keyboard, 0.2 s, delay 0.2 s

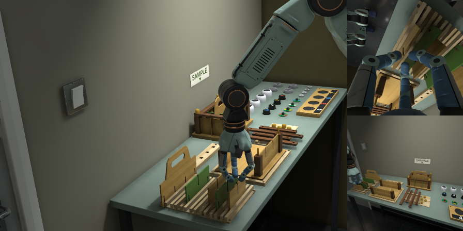R 131 673 1261, 0 100 0, -86 0 50, 16, tips 0 -16 147, 14 8 147, -14 8 147. Base. Camera 772, -3 35 94, 100 8 0

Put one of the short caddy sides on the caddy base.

> f12 x1
